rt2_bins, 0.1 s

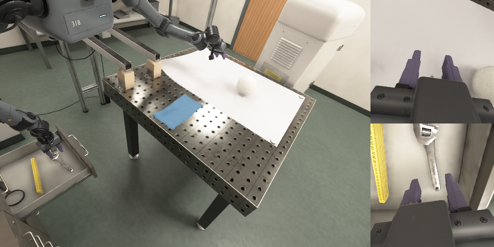R -73 -289 474, 0 0 -100, 14 99 0, 45. L 534 548 951, 28 65 -71, 96 -23 17, 40. Base. Camera 701 -565 1425, -18 68 -72, 90 41 16

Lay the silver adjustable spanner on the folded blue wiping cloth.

0 127 128 113 128 128 128 134 128 128 128 128 128 128 147 128 128 128
